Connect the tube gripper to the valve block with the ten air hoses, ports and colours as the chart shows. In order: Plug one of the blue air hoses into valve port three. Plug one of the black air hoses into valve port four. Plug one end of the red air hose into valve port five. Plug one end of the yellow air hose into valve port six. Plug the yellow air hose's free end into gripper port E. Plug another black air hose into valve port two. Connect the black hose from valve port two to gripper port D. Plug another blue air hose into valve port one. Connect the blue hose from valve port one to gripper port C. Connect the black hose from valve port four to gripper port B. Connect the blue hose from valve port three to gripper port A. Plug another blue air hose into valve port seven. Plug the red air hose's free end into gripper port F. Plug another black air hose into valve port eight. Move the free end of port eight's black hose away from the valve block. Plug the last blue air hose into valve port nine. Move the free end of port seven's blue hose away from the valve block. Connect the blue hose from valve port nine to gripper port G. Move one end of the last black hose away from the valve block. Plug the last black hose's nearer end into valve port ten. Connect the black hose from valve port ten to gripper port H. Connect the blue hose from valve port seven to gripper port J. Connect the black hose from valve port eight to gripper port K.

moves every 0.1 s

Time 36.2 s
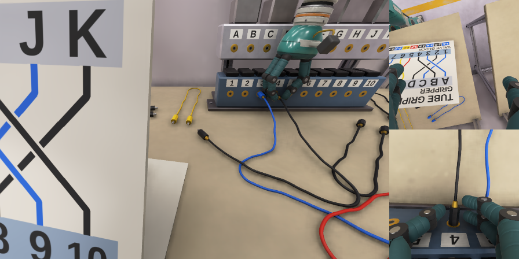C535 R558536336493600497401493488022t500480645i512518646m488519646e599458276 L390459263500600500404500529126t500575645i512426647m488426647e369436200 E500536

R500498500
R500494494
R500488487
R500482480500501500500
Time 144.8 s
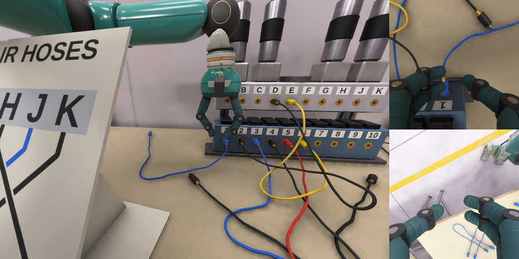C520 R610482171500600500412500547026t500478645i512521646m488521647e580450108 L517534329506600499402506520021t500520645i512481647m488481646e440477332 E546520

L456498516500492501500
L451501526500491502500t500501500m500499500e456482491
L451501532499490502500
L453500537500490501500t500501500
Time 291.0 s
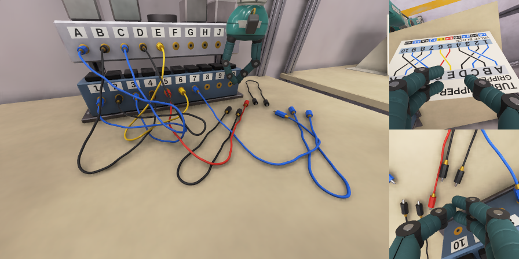C535 R530527344498600504401498511000t500494645i512505647m488506647e591451301 L383460222500600500400500494026t500522646i512479647m488479647e385437155 E480535

R511507505499508499500t500500499i500500499
R519514509498513499500t500490500i500509500m500509500
R527519512498519499500t500491501i500507501m500506501
R526517512498518499500t500490501i500510501m500509501
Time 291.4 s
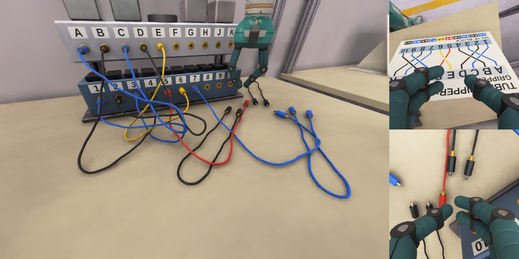C535 R538532348500600502404499530006t500488645i512510646m488511646e594454301 L383460222500600500400500494026t500522646i512479647m488479647e385437155 E480535

R520513509498514500500t500490500i500511500m500511500
R511508505499508500500t500492500m500509500
Ri500506500
hold
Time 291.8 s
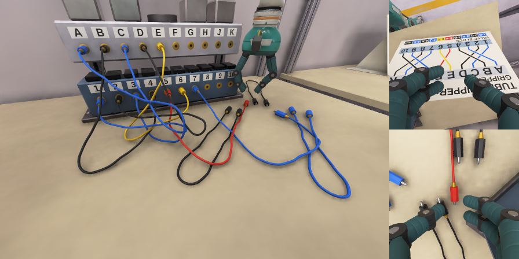C535 R543536350500600500409500542026t500478645i512521646m488521646e595456301 L383460222500600500400500494026t500522646i512479647m488479647e385437155 E480535

hold
R499506498501500500500
R498513495502500499500t500501500i500499500
R497520494502499499500t500504499i500497499m500497499
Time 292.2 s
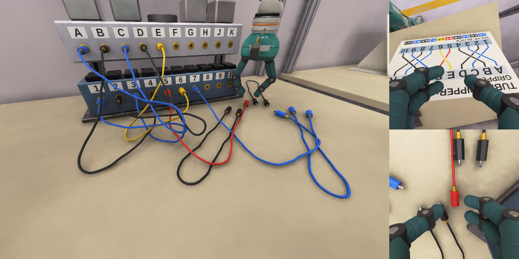C535 R542540349501600502409500542026t500478645i512521647m488521646e595457301 L383460222500600500400500494026t500522646i512479647m488479647e385437155 E480535

R496524494502499499500t500503500i500497500m500497500e496506502
R499522496t500503499i500497499
R500515499t500509497i500493498m500493498
R500509500t500502500i500499500m500499500
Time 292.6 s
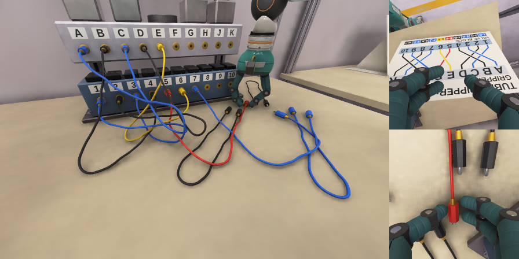C535 R541547348501600504409500541014t500485644i512515645m488516645e594460302 L383460222500600500400500494026t500522646i512479647m488479647e385437155 E480535

R501505499t500507498i500496499m500495498
Rt500512496i500491498m500491497
Rt500515494i500488497m500488496
Ri500489497
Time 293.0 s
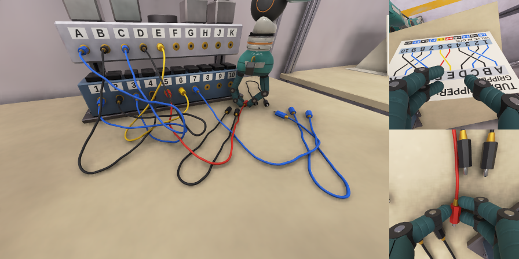C535 R541547348501600503409500542007t500489643i512513644m488513645e594460302 L383461222500600500400500494026t500522646i512479647m488479647e385437155 E480535

Ri500489497m500489496
Rt500513494
hold
hold
R502496499
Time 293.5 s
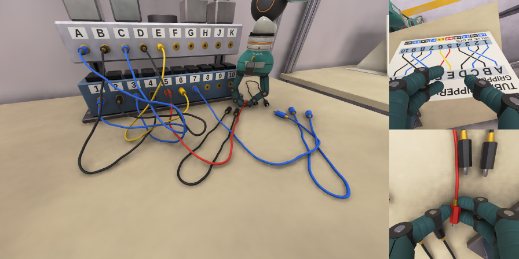C535 R541547348501600503409500542007t500489643i512513644m488513645e594460302 L383461222500600500400500494026t500522646i512479647m488479647e385437155 E480535

R502487498
R498472496500498500500t500511495i500491497m500491497
R494461490500496500500t500508497i500493498m500493498
R490457480500492501500
